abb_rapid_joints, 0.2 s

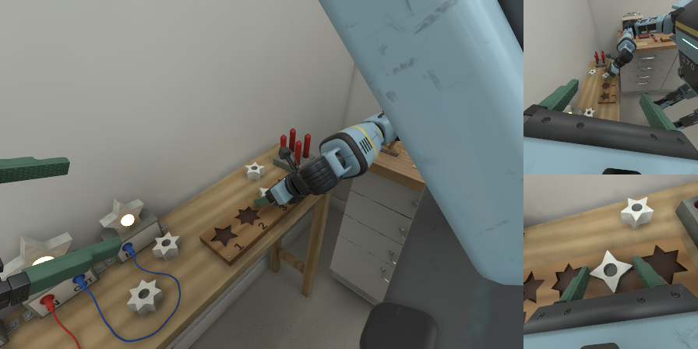R joints 103 50 -95 125 -153 79 90, 541 -210 41, 71 -6 -70, -9 -100 -1, 77. L joints 94 45 -21 95 -57 91 -56, 490 210 370, -1 -92 -40, -93 16 -34, 110. Torso joints 390. Base. Camera 218 255 566, 47 -63 -62, -81 -59 -1
T_ROB_R: MoveAbsJ [103.2,49.7,-95.0,124.9,-153.4,78.6,90.2], vmax, fine, tool0;
T_ROB_R: g_MoveTo 76.9;
T_ROB_L: MoveAbsJ [93.5,45.1,-21.4,95.4,-57.1,90.7,-55.8], vmax, fine, tool0;
T_ROB_L: g_MoveTo 110.0;
Set_torso [390.1];
Set_base [0.0,0.0,0.0];

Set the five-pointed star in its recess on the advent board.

T_ROB_R: MoveAbsJ [104.3,50.2,-93.9,125.9,-151.6,79.6,89.4], vmax, fine, tool0;
